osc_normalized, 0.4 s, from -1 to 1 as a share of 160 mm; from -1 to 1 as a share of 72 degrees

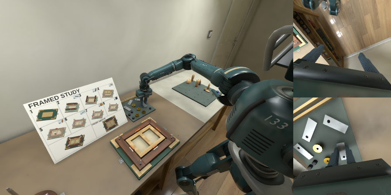R 447 -486 832, 0 -1 -100, -87 -50 0, 21. L 349 290 1057, 0 0 -100, 0 100 0, 110. Base. Camera 482 296 1432, -6 -82 -57, -100 3 6

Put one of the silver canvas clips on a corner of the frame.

[-0.183, 0.467, 0.158, -0.010, -0.004, 0.186, 0.82, 0.000, 0.000, 0.000, 0.000, 0.000, 0.000, -1.00, 0.000, 0.000, 0.000]
